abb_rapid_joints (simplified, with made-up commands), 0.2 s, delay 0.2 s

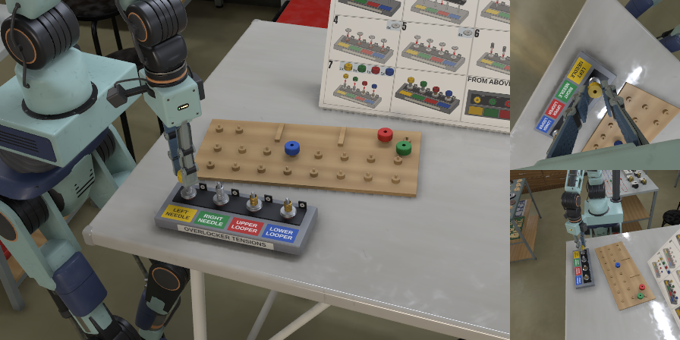R joints 3 9 -15 122 3 49 -77, 389 -107 88, 0 0 -100, -84 54 0, 25. Torso joints 396. Base. Camera 1003 -885 870, -41 66 -63, 88 46 -8
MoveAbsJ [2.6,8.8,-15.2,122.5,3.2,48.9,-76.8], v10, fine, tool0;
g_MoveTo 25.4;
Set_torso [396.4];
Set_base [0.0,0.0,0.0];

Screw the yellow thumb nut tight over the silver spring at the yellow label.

MoveAbsJ [-6.0,9.4,-24.4,122.5,5.2,48.9,-29.9], v200, fine, tool0;
g_MoveTo 15.8;
